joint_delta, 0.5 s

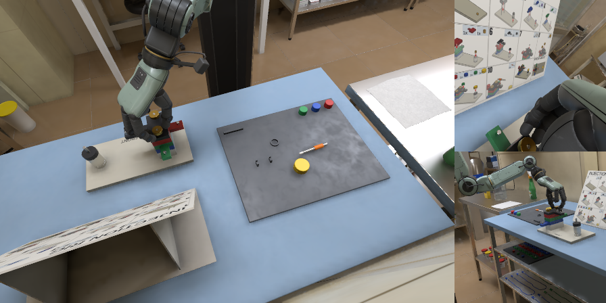R joints -5 8 99 -25 -80 41, 618 -20 131, -1 0 -100, 79 -61 0, 28, tips 19 32 149, 31 80 150, 8 80 149, -13 49 78. Torso joints 839. Base. Camera 936 246 600, -51 -14 -85, -20 98 -4

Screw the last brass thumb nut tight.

R601476529762590066501t500500500m500500500r500500501 B500500500
